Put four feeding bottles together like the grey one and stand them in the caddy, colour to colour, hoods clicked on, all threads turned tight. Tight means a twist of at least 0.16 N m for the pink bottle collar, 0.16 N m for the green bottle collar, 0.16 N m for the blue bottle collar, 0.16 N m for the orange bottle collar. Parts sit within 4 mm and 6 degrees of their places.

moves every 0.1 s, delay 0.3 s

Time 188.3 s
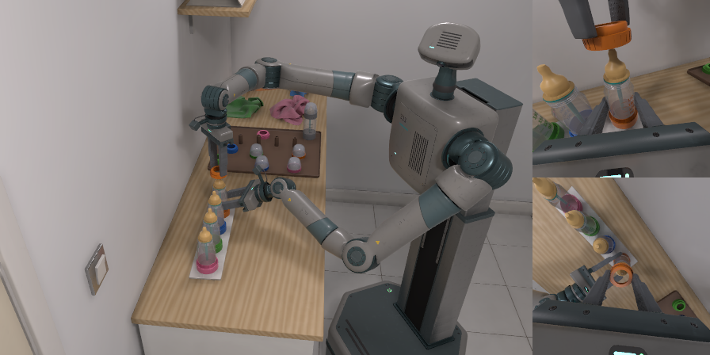C534 R463729598500600500441500581051e505670672 L459763600413542526528500596057e578753525

R501516502500481501500
R501525502500478500500
R501528501500483500500
R502524500500490500500
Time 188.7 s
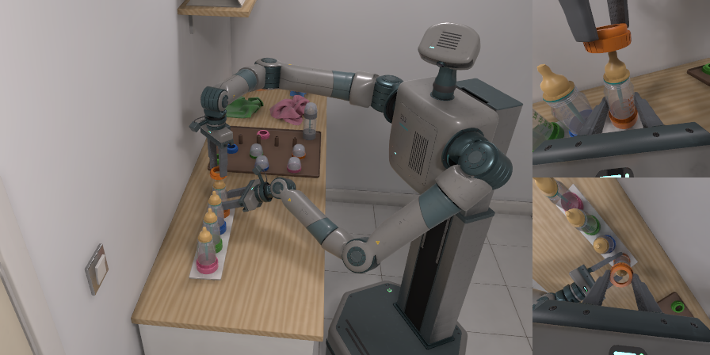C534 R463730598500600500437500577051e505670672 L459763600413542526528500596057e578753525

R502516500
R502508500
hold
R501500499
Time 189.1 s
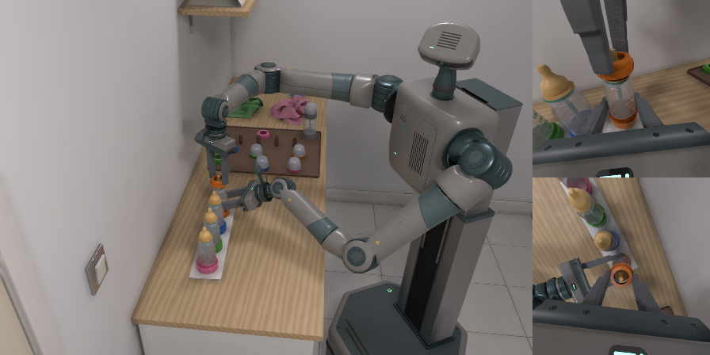C534 R463739599500600500423500564051e505675673 L459763600413542526528500596057e578753525

R500499498
R500500498
R501502499
R501504500
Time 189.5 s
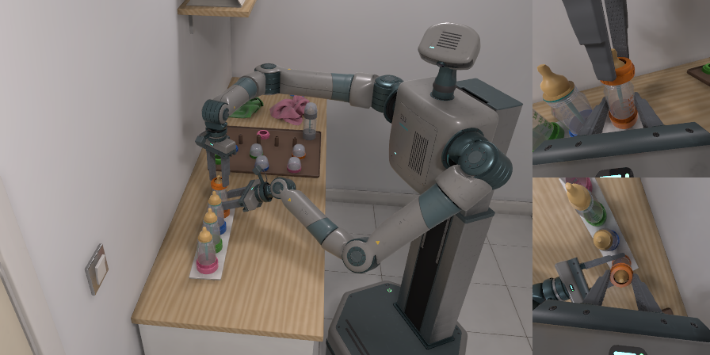C534 R463741599500600500423500564051e506676673 L459763600413542526528500596057e578753525

R502505500
R502505500
R502504499
hold
